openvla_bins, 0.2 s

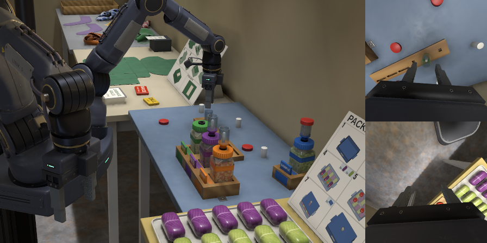R -202 156 918, -3 92 39, 47 -33 82, 76. L 99 -70 1806, -3 92 38, 22 -37 90, 46. Base. Camera 742, 3 -92 -39

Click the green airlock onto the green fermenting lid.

128 128 128 128 128 128 175 127 131 131 128 127 128 108 128 128 128
